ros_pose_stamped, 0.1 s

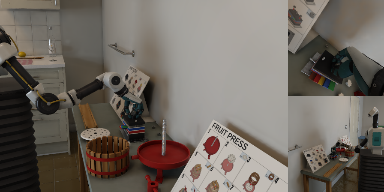R 581 -376 107, 1 -1 -100, 98 -22 1, 17, tips 14 30 124, 24 62 125, 7 62 125, -10 43 56, -22 42 51. Base. Camera -123 -1529 596, 53 80 -27, 83 -55 1
pose: {position: {x: 0.5809, y: -0.3761, z: 0.1073}, orientation: {x: 0.781, y: 0.625, z: 0.000, w: 0.007}}
gripper: {position: 0.0172}
thumb: {thumb_x: 0.0142, thumb_y: 0.0300, thumb_z: 0.1240}
index: {index_x: 0.0235, index_y: 0.0621, index_z: 0.1251}
middle: {middle_x: 0.0071, middle_y: 0.0623, middle_z: 0.1251}
ring: {ring_x: -0.0099, ring_y: 0.0431, ring_z: 0.0557}
little: {little_x: -0.0218, little_y: 0.0417, little_z: 0.0510}
base: {forward: 0.0000, left: 0.0000, turn_left: 0.000}

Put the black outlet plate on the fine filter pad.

pose: {position: {x: 0.5800, y: -0.3760, z: 0.0982}, orientation: {x: 0.781, y: 0.625, z: 0.000, w: 0.002}}
gripper: {position: 0.0017}
thumb: {thumb_x: 0.0192, thumb_y: 0.0579, thumb_z: 0.1130}
index: {index_x: 0.0213, index_y: 0.0488, index_z: 0.1202}
middle: {middle_x: 0.0061, middle_y: 0.0492, middle_z: 0.1191}
ring: {ring_x: -0.0100, ring_y: 0.0434, ring_z: 0.0556}
little: {little_x: -0.0214, little_y: 0.0417, little_z: 0.0509}
